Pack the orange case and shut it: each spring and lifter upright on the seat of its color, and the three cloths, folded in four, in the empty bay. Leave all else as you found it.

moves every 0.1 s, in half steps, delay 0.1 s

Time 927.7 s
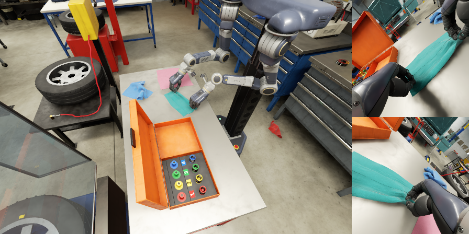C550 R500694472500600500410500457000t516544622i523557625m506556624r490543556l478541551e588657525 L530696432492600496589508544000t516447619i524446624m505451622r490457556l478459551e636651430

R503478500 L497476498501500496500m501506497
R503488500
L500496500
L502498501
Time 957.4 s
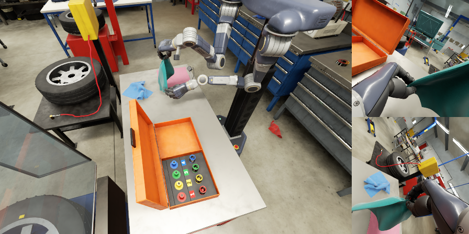C550 R483625466489589543406476525000t516544622i523557625m506555624r490543556l478541551e563636470 L485672446423545545551500586001t515465626i525449626m507449627r490460567l478461559e616653439

Lt503468486i495514494m497517491
Lt504465485i495514494m497518490r500500497l501499497
Lr500500497
Lr500500497l501500498
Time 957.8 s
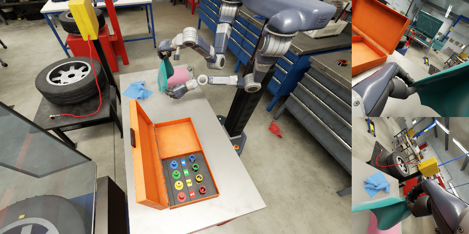C550 R483625466489589543406476525000t516544622i523557625m506555624r490543556l478541551e563636470 L485672446423545545551500586000t515465626i524453625m507449627r490460563l479460557e616653439

Li494511495r500500497l500500498
Lr500500497l500500498
Ll500500498
Lr500499497l500499498
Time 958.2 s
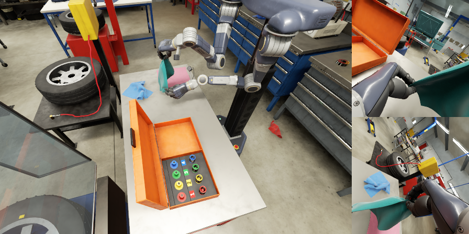C550 R483625466489589543406476525000t516544622i523557625m506555624r490543556l478541551e563636470 L485672446423545545551500586000t515465626i525453625m508449627r490460560l479460554e616653439

Li495512494l500499498
Lr500499498l500499498
Li496513494r500499498
Li500514494l500499499
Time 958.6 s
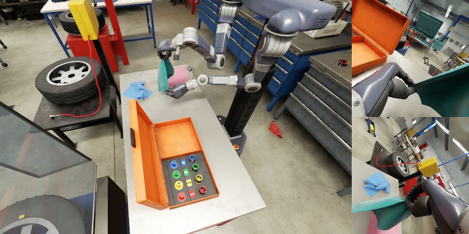C550 R483625466489589543406476525000t516544622i523557625m506555624r490543556l478541551e563636470 L485672446423545545551500586000t513465626i518452625m507450627r490459557l478459552e616653439

Lr500499499
Lr499498499
hold
hold
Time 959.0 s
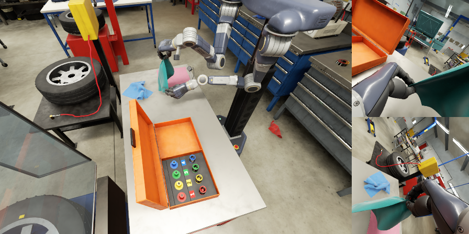C550 R483625466489589543406476525000t516544622i523557625m506555624r490543556l478541551e563636470 L485672446423545545551500586000t514465626i521452625m507450627r490458556l478458551e616653439

hold
hold
hold
hold
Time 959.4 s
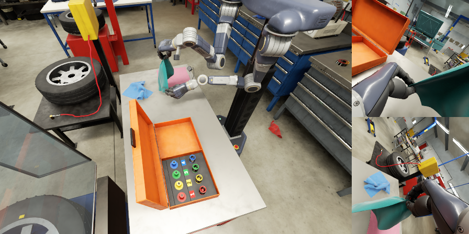C550 R483625466489589543406476525000t516544622i523557625m506555624r490543556l478541551e563636470 L485672446423545545551500586000t514465626i521452625m507450627r489457556l478458551e616653439

hold
R503500502496496499500 L506496492497506495500
R504502501491492498500 L512494481493512489500
R504504501490488497500 L514488473490518487500
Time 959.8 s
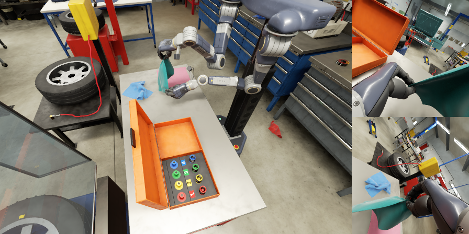C550 R483626466488590541406477524000t516544622i523557625m506555624r490543556l478541551e564636470 L486672445426548547553500585000t514465626i521452625m507450627r489457556l478458551e616654436

R506506502490486497500 L516486467488522483500e475512363
R508510503488484496500 L517486465488524480500e467500357
R505512504485484496500 L518490464486524479500e468488376
R505514504487484495500 L513482470484524482500e463480395
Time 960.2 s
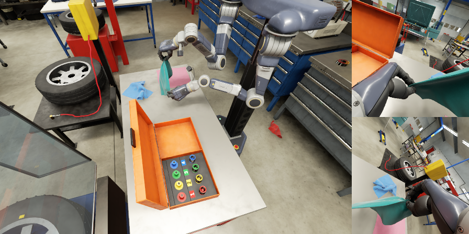C550 R484628466487594532403481515000t516544622i523557625m506555624r490543556l478541551e565638472 L490670438441561552566500575000t514465626i521452625m507450627r489457556l478458551e612657409

R503518505488484493500 L512482469481522482500
R502520504487484495500 L511482470479520481500
R501524506488484496500 L509482469481520482500
R499528504489484494500 L508480471480520484500
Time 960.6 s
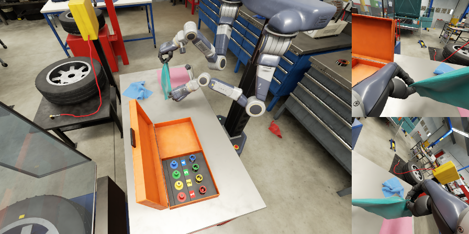C550 R484632466488597521401487505000t516544622i523557625m506555624r490543556l478541551e567640474 L492667430459576550577500563000t514464626i521452625m507450627r489457556l478458551e603652389

R499532504489484491500 L507482472477520484500
R498536503488486493500 L506482477477520484500e452454442
R498540503489486494500 L504484478475518486500e451454449
R498540503491484493500 L503484480475516486500e454456459
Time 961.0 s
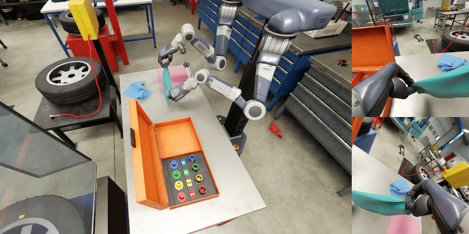C550 R484640466491599511401492494000t516544622i523557625m506555624r490543556l478541551e568644478 L494664424475588541586500551000t514464626i521452625m507450627r489457556l478458551e594643375

R498538503491486493500 L501486483475518486500
R498540503492488494500 L501486486474518487500
R496540502494490495500 L501488488471516488500
R498540503494490495500 L502490491471516488500
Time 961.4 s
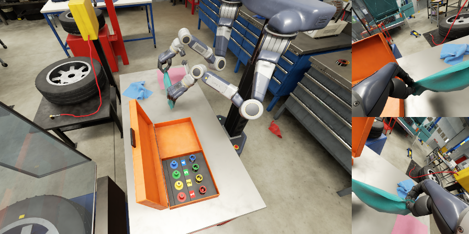C550 R483649466496600505401496484000t516544622i523557625m506555624r490543556l478541551e569647483 L495662419489596526592500539000t513464626i521452625m507449627r489457556l478458551e585634368

R499540502494490495500 L499492494473516489500
R499536502495492496500 L499494494476514492500
R499530502497494498500 L500496497479512494500
R499522502497494498500 L501498498484508495500
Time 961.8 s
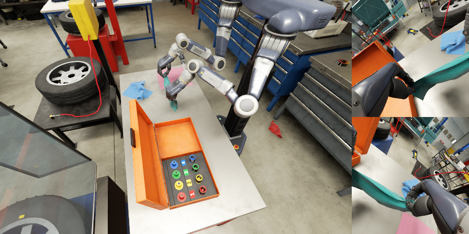C550 R482657465499600501403499478000t516544622i523557625m506555624r490543556l478541551e570649487 L495660417498600507596500528000t513464626i521452625m507449627r489457556l478458551e576627365

R500514503 L503498500490506497500e482480496
R500506503498498499500 L502498501494504498500
hold
hold
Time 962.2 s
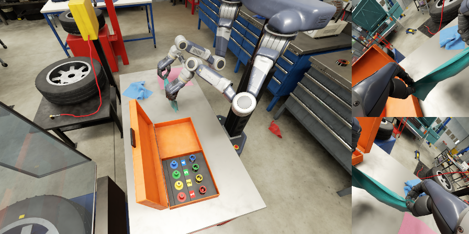C550 R482660465500600499403500475000t516544622i523557625m506555624r490543556l478541551e571650489 L495660416501600500597499524000t513464626i521452625m508449627r489457556l478458551e573623365

hold
hold
hold
hold
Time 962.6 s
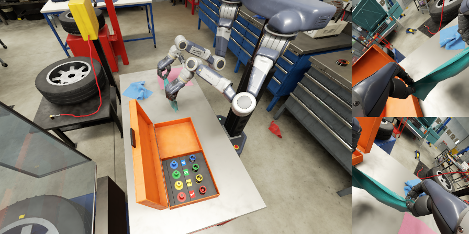C550 R482660465500600499403500475000t516544622i523557625m506555624r490543556l478541551e570650488 L495660416501600500597499525000t513464626i521452625m508449627r489457556l478458551e572623365

hold
hold
hold
hold
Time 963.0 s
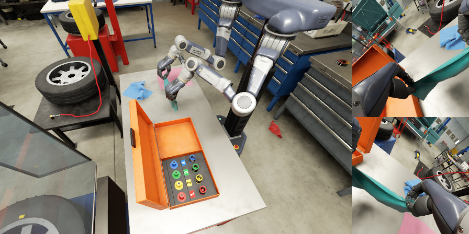C550 R482660465500600499403500475000t516544622i523557625m506555624r490543556l478541551e570650488 L495660416501600500597499525000t513464626i521452625m508449627r489457556l478458551e573623365

hold
hold
hold
R502510501 L502510501
R500522503502496501500 L500522500500504500500
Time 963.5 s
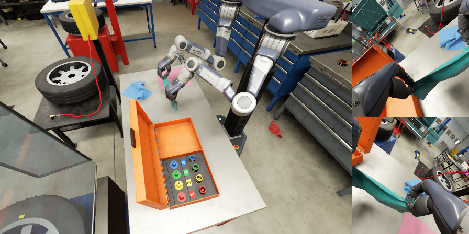C550 R482660465500600499403500475000t516544622i523557625m506555624r490543556l478541551e570650488 L495660416501600500597499525000t513464626i521452625m508449627r489457556l478458551e573623365

R500534503502494501500 L500534500502506501500
R503542502500494500500e515508517 L503540500500506503500
R513544505499494504500e527514531 L512542501498504506500
R521542509498496509500 L522540504497502510500
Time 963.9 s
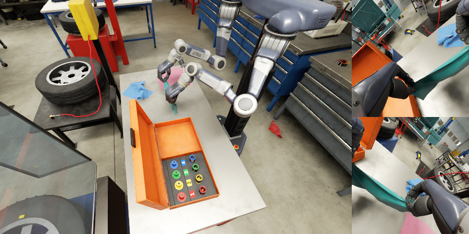C550 R482667465500600500404500472000t516544622i523557625m506555624r490543556l478541551e573651492 L494667416500600501598500521000t513464626i521452625m508449627r489457556l478458551e576626365

R529536512496500512500 L529536508497502513500
R534534511495500513500 L534534509497500513500
R535532510496500515500 L535532510497500513500
R534532511497500513500 L535532510497500513500e545522505
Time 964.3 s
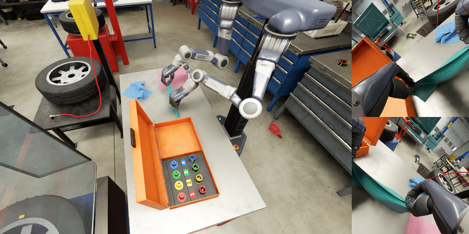C550 R487676467492600498405491470000t516544622i523557625m506555624r490543556l478541551e582656506 L500676417491600499598509520000t513464626i521452625m507449627r489457556l478458551e585632366

R534532511496500512500 L535530510497500513500e545518505
R537530511495500513500 L535530510497500513500e546518506
R539530512495500513500 L538530510497500513500e546516506
R539530512496500512500 L540530511497500513500e542512505
